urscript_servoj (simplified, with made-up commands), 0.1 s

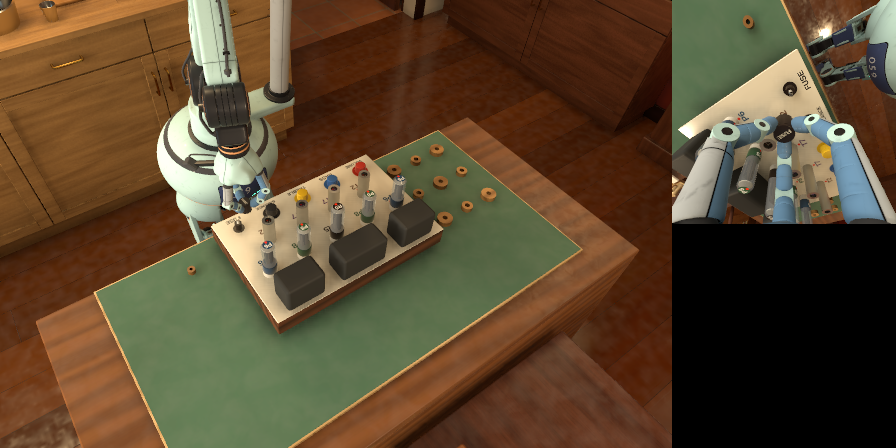R joints 20 -5 128 5 49 -141, 299 -102 169, 1 1 -100, -48 88 1, 18, tips 0 -17 146, 15 9 145, -15 9 145. Torso joints 269. Base. Camera 1017 -381 999, -52 38 -77, 56 83 3
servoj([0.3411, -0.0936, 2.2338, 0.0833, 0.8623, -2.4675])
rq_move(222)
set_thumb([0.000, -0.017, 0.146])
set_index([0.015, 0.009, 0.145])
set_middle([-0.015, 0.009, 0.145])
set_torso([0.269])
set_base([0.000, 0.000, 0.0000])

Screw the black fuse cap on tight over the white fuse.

servoj([0.3956, -0.0693, 2.3039, 0.0898, 0.7757, -2.6672])
rq_move(249)
set_thumb([0.000, 0.003, 0.135])
set_index([-0.007, -0.007, 0.130])
set_middle([0.006, -0.007, 0.130])
